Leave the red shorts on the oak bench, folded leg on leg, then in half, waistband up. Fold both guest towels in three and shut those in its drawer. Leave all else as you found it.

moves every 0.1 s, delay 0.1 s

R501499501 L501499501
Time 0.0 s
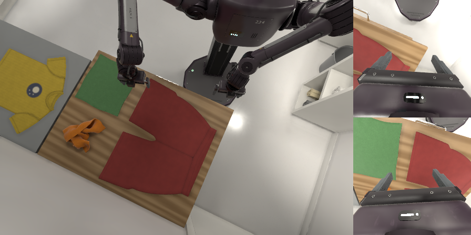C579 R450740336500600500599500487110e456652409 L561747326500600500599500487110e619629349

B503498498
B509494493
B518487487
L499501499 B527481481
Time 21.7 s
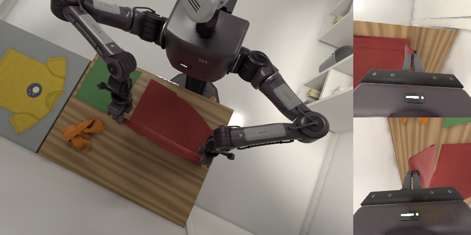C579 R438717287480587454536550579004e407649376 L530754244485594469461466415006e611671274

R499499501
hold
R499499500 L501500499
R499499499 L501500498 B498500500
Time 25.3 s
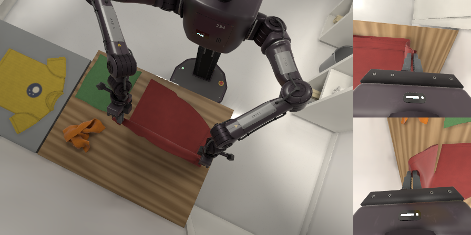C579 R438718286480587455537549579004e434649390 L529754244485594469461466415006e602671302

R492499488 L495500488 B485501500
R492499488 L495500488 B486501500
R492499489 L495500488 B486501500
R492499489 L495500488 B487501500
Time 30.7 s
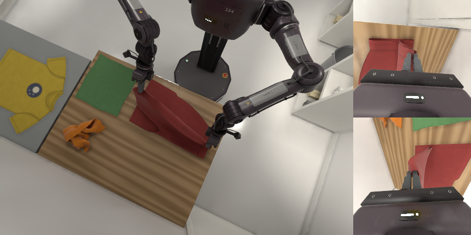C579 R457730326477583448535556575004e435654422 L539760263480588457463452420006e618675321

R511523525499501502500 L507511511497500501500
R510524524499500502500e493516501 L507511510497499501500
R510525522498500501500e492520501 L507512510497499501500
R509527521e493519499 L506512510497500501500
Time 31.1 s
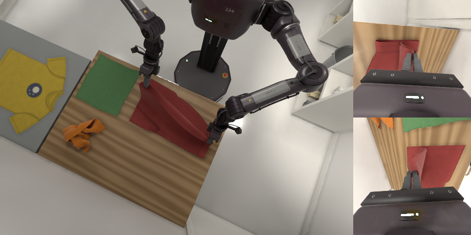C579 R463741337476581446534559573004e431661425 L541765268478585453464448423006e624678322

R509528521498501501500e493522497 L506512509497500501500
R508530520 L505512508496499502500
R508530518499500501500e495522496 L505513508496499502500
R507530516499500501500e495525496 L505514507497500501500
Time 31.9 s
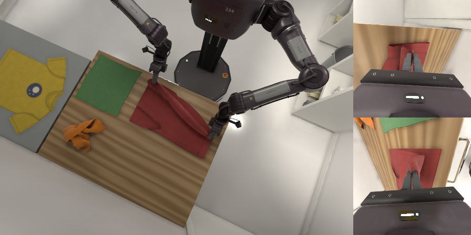C579 R469768350474578443533563570004e427682425 L544777275474580446466440428006e629684322

R505534511e497525508 L504515504497499501500e498507499
R503531509e498521509 L503512503497500501500
R502528508499500501500e499517508 L503512503497500501500
R501521507e500511506 L502509501
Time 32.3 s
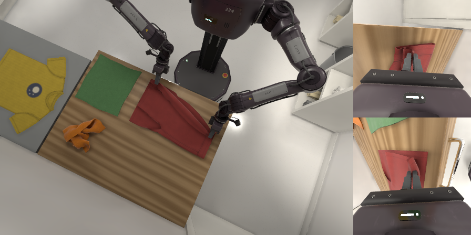C579 R471780353474577442533564570004e426689428 L545782277473578443467437430006e629686322

R500514505e501508503 L503507500
R499508503 L503503500499499500500
L502502499
hold
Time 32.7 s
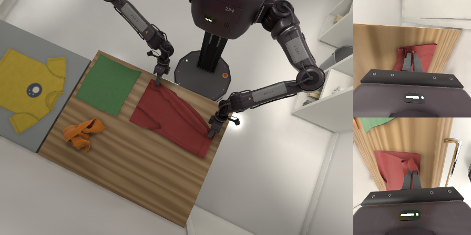C579 R471784354474576441532565569004e426693430 L545784277472576442468436431006e629687322

hold
R497496497 L501499497
R494488492501501500500 L500495494501500499500
R491480486 L498491490502500498500
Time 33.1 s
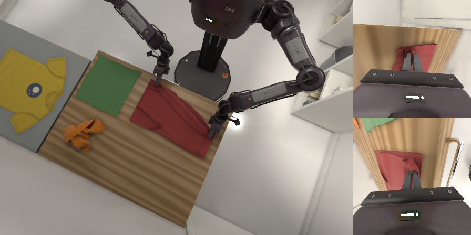C579 R471783353474577441532564569004e426693430 L545784277472577442467436430006e629688322

R489474481501501500500 L496487488503499498500
R488471479502500500500 L495485488503499499500
R489471479502500500500 L495485488503500499500
R489470479502501500500e503486485 L495485489503500498500
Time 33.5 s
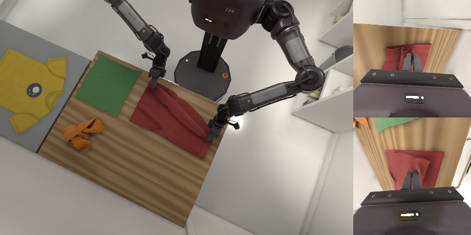C579 R466771344474578443533563571004e426690428 L543779272474580446466440428006e627685322

R489471478e503484485 L495485489503499498500
R489472477501500500500 L495485488503499499500
R489472476501500500500 L495486488503500499500
R489472476501500500500 L495486488502500498500
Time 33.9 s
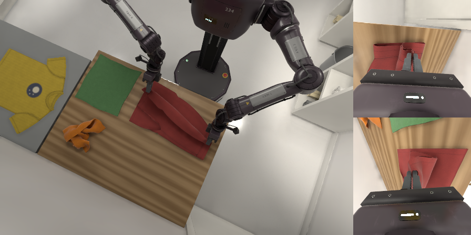C579 R461759333474579445534561572004e427684423 L540773266476583450465444424006e623682321

R489472476501500500500 L495486487502500498500
R489473476501500500500 L494486488503500499500
R488473476501499500500 L495485488503500499500
R488473475501499500500 L495486487502500499500e483492498
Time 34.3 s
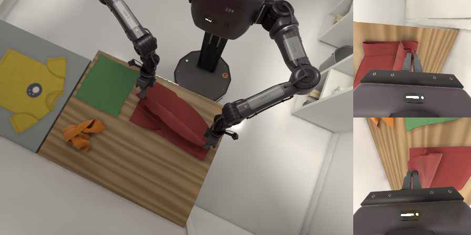C579 R455747322475581446534559573004e428680418 L537767260478586453464448422006e618680320

R488473475501500500500 L494487487502500499500
R489474475e508487483 L494487487503500499500
R488474475501500499500e509486483 L495487488503500498500
R488475475 L495488488503500498500
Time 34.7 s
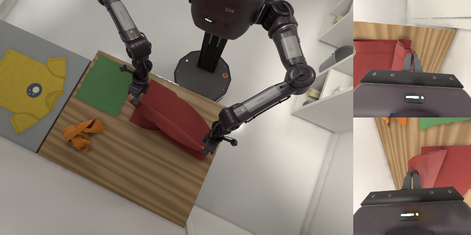C579 R449735309476582448535557574004e432673411 L534761253480588458462453420006e610676319

R488475475501500500500 L495488488503500498500
R488475474502500500500 L495489487503500498500
R488476475502500500500 L495489487504500499500
R489478477501500500500 L496490489504500499500
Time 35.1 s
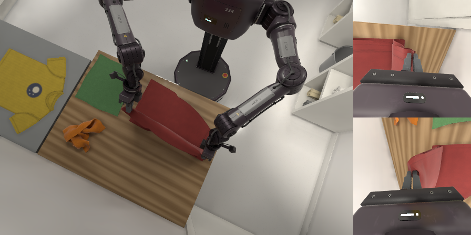C579 R444726299477584450535555576004e435670404 L532757248482591462461458418006e603676319

R491480480501500500500 L496491491502499499500
R493485486 L498493494501499498500
R495490492 L500496496501500499500
R498494497500501500500 L501498499
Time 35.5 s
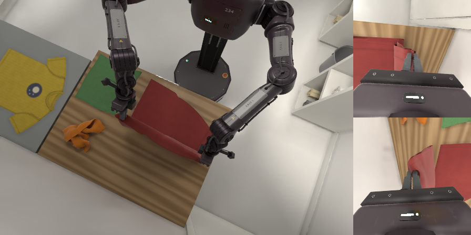C579 R440718290477584451535554577004e442666396 L530753243484592466461462416006e594675320

R500497500 L502499501
hold
hold
hold
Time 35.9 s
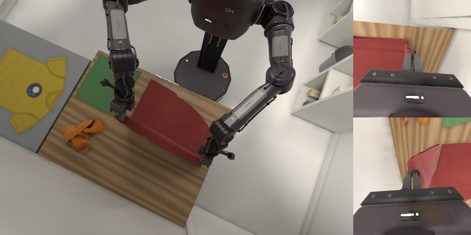C579 R440718289477584452536553576004e442666396 L530753243483592466461462416006e594675320

hold
hold
hold
hold
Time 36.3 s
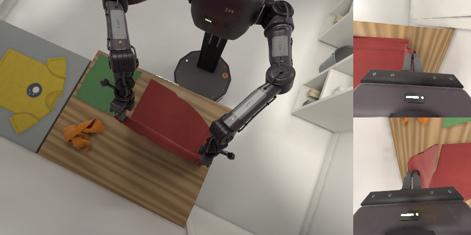C579 R440718289477585452536553576004e442666396 L530753243484592466461462416006e594675320

hold
hold
hold
hold
